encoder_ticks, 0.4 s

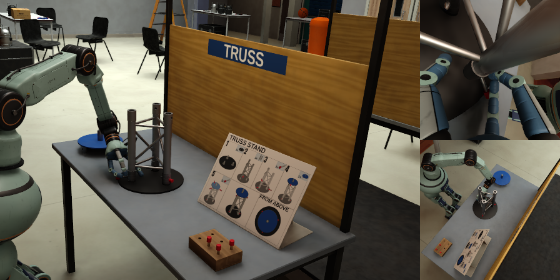R joints -20 61 84 -45 74 -125, 426 2 758, -24 -77 -59, -97 14 21, 52, tips 0 -80 145, 10 -1 146, -3 11 144. Torso joints 258. Base. Camera -548 -1309 1484, 70 63 -33, 68 -73 6
1823,2743,3004,1541,2886,622,52,0,-80,145,10,-1,146,-3,11,144,258,0,0,2048

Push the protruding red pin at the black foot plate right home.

1823,2748,3001,1540,2885,625,91,0,-97,139,30,13,151,-33,9,150,258,0,0,2048
